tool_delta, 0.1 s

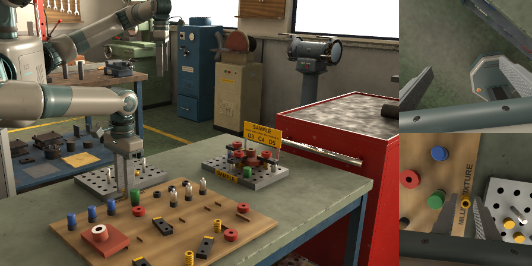R -206 506 1034, 0 100 0, -68 0 74, 31. L -153 267 1674, 0 100 0, -4 0 -100, 128. Base. Camera 540, 0 31 95, 100 -1 0

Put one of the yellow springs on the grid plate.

R500500500500500500500 L500500500500500500500 B500500500
